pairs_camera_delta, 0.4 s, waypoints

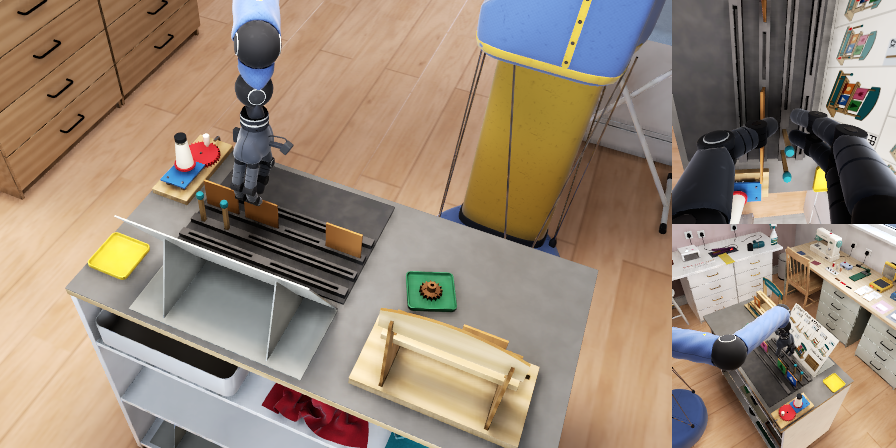R -182 -74 1518, -7 75 66, -39 58 -71, 15, tips 0 -20 177, 15 18 178, -15 17 178. Base. Camera 2095, 3 -67 -74

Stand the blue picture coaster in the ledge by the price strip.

position x=-90 y=-37 z=+69 rotation rx=-0.2 ry=-0.4 rz=+0.3 grip=-1 thumb thumb_x=+0 thumb_y=+1 thumb_z=+0
